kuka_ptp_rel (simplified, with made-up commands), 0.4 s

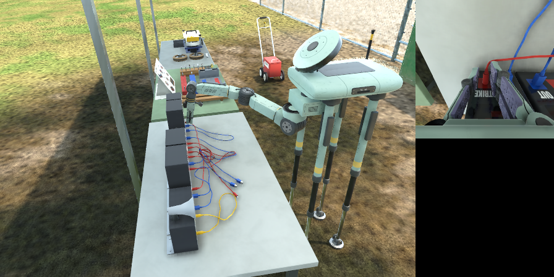R joints 60 102 -89 46 101 -89 -14, 815 -398 884, 18 1 -98, -2 100 0, 23. Torso joints 572. Base. Camera 831 1345 1808, -7 -85 -53, -99 12 -7

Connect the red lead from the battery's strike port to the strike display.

PTP_REL {A1 3.84, A2 1.49, A3 3.00, A4 8.26, A5 1.21, A6 -2.23, A7 -2.78}
GRIP(22.7)
